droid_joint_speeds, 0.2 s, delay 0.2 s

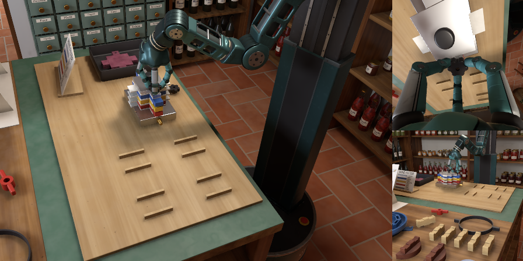R joints 30 17 105 -24 -89 -147, 431 -250 145, 0 0 -100, -36 93 0, 30, tips 0 -23 152, 21 12 152, -20 11 152. Torso joints 792. Base. Camera 1083 557 856, -55 -52 -65, -72 69 6

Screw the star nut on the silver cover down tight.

[0.00, 0.00, 0.00, 0.00, 0.00, 0.00, 0.90, 0.000, 0.000, 0.000, 0.000, 0.000, 0.000, 0.000, 0.000, 0.000, 0.000, 0.000, 0.000, 0.00]
